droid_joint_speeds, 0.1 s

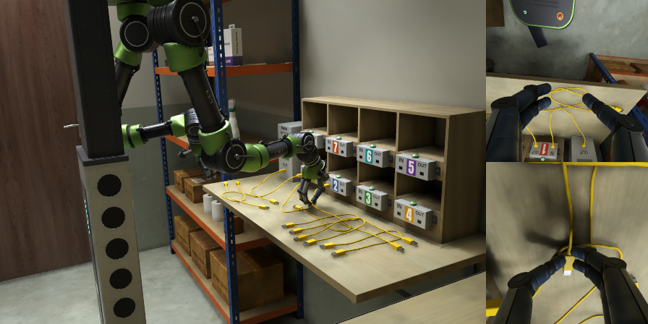R joints -19 13 80 -6 -55 -161, 579 -43 891, -6 9 -99, -100 -7 5, 7, tips 0 -10 143, 12 14 146, -12 15 147. L joints -27 -35 135 -43 -104 -66, 284 218 977, 27 0 -96, 0 100 0, 46, tips 0 32 145, 12 -32 146, -12 -31 146. Torso joints 754. Base. Camera -245 -1295 1402, 40 89 -23, 91 -42 -5

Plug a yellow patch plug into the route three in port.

[0.00, 0.00, 0.01, 0.00, -0.01, 0.00, 1.00, 0.000, 0.000, 0.000, 0.000, 0.000, 0.000, 0.000, 0.000, 0.000, 0.01, 0.01, -0.01, 0.00, 0.00, -0.01, 0.63, 0.000, 0.000, 0.000, 0.000, 0.000, 0.000, 0.000, 0.000, 0.000, 0.000, 0.000, 0.000, 0.00]
